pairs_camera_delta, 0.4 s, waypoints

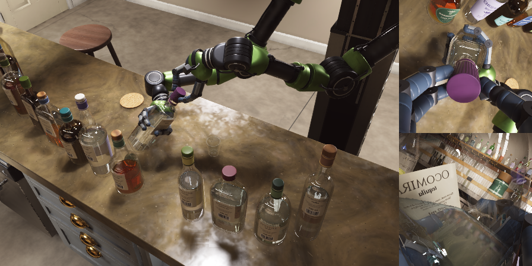R -153 -11 1182, -20 57 -79, -79 -57 -21, 24, tips 0 -20 141, 12 20 142, -12 22 143. L -63 -124 1140, -56 64 53, -63 -74 23, 25, tips 0 21 143, 12 -22 145, -12 -20 145. Camera 959, -4 -72 -70

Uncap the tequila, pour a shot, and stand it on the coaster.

R: position x=+0 y=-1 z=-1 rotation rx=+0.2 ry=-0.4 rz=+0.4 grip=-14 thumb thumb_x=+0 thumb_y=+21 thumb_z=-7 index index_x=+0 index_y=-18 index_z=-5 middle middle_x=+0 middle_y=-19 middle_z=-5 | L: position x=+5 y=-6 z=-4 rotation rx=+19.3 ry=-22.3 rz=-17.8 grip=-15 thumb thumb_x=+0 thumb_y=-29 thumb_z=-14 index index_x=+0 index_y=+25 index_z=-10 middle middle_x=+0 middle_y=+23 middle_z=-10
